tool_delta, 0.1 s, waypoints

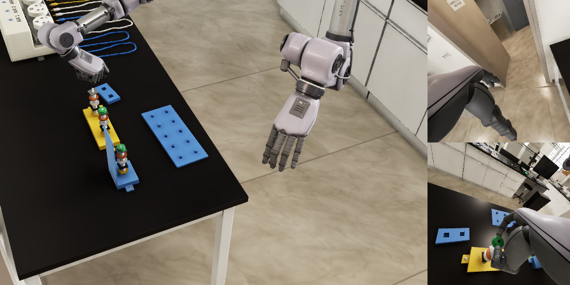R -342 1125 1414, -5 99 10, 100 4 3, 10, tips 15 28 108, 22 61 110, 5 45 63, -12 43 56, -28 40 51. L 205 865 874, 0 100 0, 55 0 84, 96, tips 15 12 123, 26 -105 124, 5 -106 125, -16 -106 122, -40 -102 103. Base. Camera 1285, 4 70 71, 100 -5 0

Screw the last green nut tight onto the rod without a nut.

R489501503498491491490t501506498i500494498m500500500r500499501l500500500 L500500501500500500500 B500500500
